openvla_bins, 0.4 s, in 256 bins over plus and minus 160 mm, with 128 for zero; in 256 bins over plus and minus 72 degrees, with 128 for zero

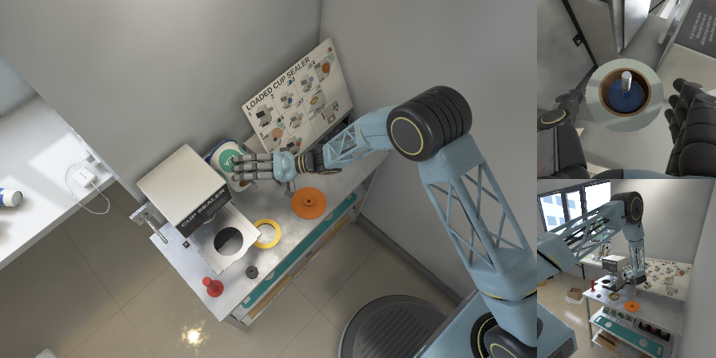R -67 -23 1229, -92 13 37, -38 -13 -91, 148, tips 0 -87 176, 30 85 178, 0 85 178, -30 84 178. Base. Camera 1281, -7 -45 -89

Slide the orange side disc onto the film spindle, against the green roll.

156 137 116 127 126 128 248 128 128 128 128 128 128 128 128 128 128 128 128 128 128 128
